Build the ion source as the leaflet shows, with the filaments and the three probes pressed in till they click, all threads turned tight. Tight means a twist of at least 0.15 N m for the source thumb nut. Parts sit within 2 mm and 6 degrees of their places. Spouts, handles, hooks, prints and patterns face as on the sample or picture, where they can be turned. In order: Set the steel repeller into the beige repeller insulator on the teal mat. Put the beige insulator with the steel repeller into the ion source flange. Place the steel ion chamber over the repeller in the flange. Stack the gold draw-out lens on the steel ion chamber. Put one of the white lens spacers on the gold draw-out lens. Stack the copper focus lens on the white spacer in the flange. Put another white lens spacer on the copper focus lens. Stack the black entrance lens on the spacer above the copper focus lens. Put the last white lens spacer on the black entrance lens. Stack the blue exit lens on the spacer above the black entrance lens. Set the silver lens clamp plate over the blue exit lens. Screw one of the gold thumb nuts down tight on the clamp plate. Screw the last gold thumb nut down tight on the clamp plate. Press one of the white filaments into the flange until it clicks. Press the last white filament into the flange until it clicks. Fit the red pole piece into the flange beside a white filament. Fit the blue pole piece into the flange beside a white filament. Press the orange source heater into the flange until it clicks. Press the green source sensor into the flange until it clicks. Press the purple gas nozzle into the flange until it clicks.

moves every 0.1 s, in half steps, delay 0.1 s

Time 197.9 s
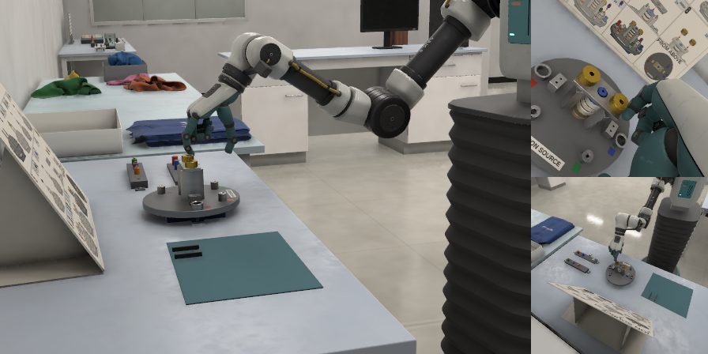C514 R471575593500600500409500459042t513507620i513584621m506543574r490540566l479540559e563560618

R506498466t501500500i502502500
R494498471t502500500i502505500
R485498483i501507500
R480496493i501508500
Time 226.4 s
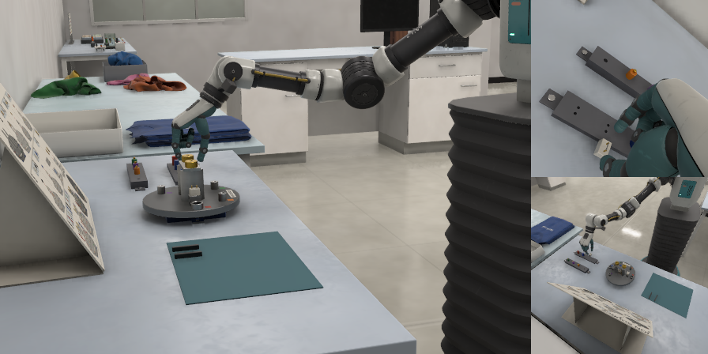C514 R454591649501600495403500476016t515525625i515569625m506544574r490540566l479539560e556548652

R503516501500502500500
R504516500
R503508498
hold
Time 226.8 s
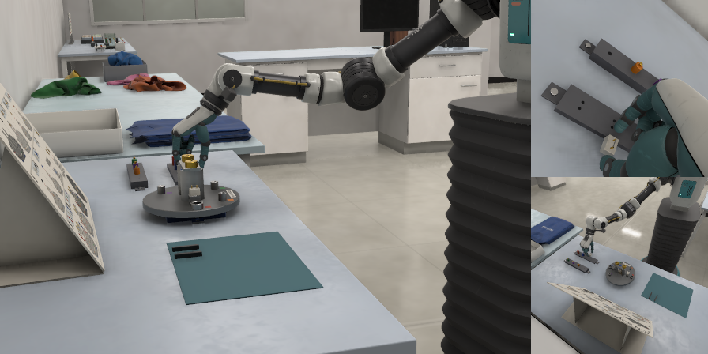C514 R453595649501600495403500477016t515525625i515569625m506544574r490540566l479539560e556549651

hold
hold
Rt500505500i500495500
hold
Rt500505500i500495500
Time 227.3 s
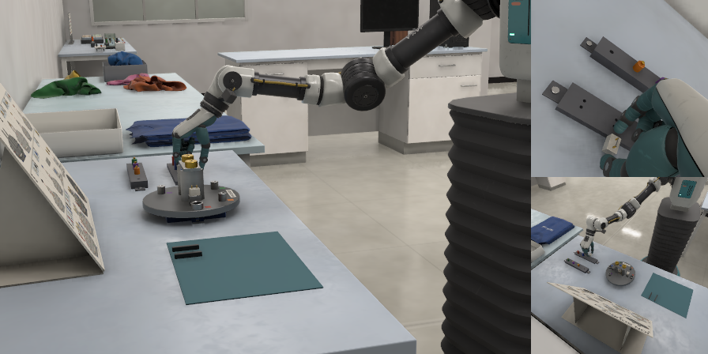C514 R454596649501600495403500477015t515526625i515568625m506544574r490540566l479539560e556549651

Rt500505500i501495500
Rt500505500i501495500
Rt500501500i500499500
Rt500507498i500493498m500500499l500500499
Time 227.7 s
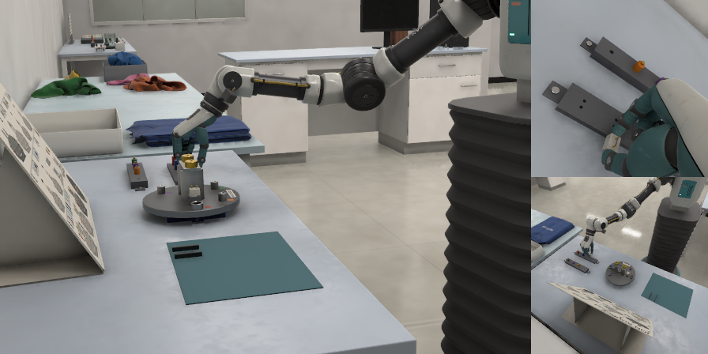C514 R454596649501600495403500477007t515531625i516563626m506544574r490540566l479539560e556549651

Rt501513495i502487495m500500497r500500497l500500497
Rt502517494i503483494l501500497
Rm500500497r500500497
Rt502517494i503483494m500500497r500500497l501501497
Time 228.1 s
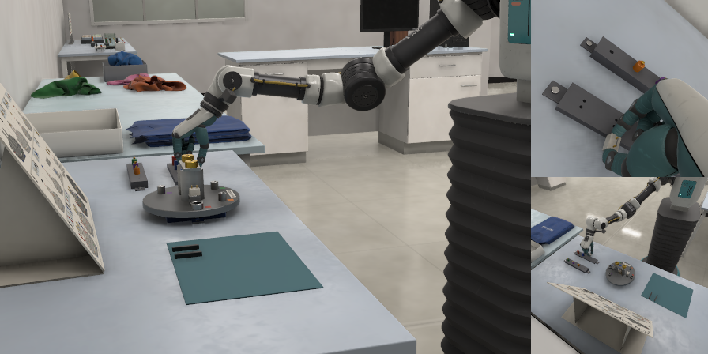C514 R454596649501600495403500477005t515533624i516561625m507544572r490540563l479539557e556549651

Rm500500497
R503494498m500500497r500500497l500500498
R502490499i502483494m500500497r500501497l500500498
R502486499
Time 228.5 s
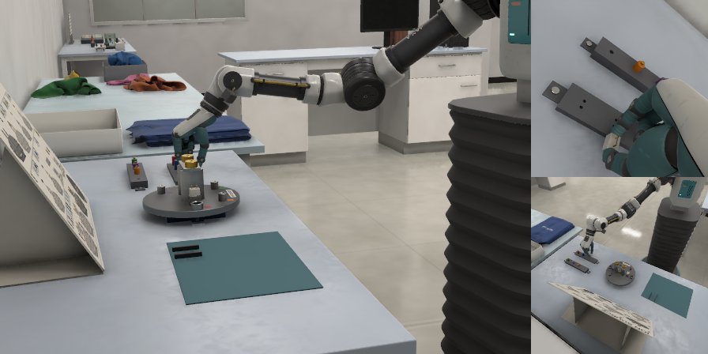C514 R454596649501600495403500477005t515533624i517561625m507544568r490540560l479540554e556549651

R503482501t502516495m500500497r500501498l500501498
R504478500
R504470500m500500497r500501499l500501499
R503464493
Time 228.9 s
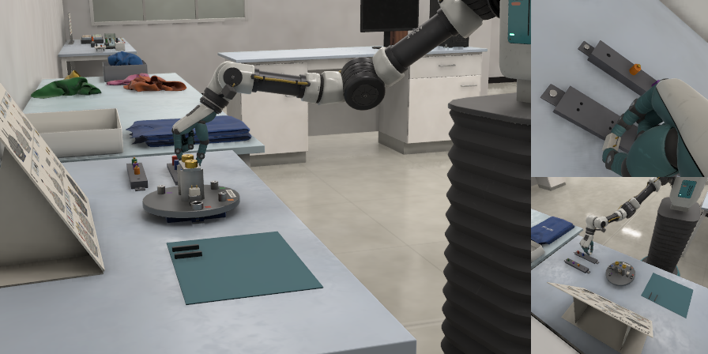C514 R454593649501600495403500477005t515533624i516561625m507544564r490541557l479541552e556549651

R506462466
R508462435500498500500m500501499r499501499l500501499
R512468402
R512472388
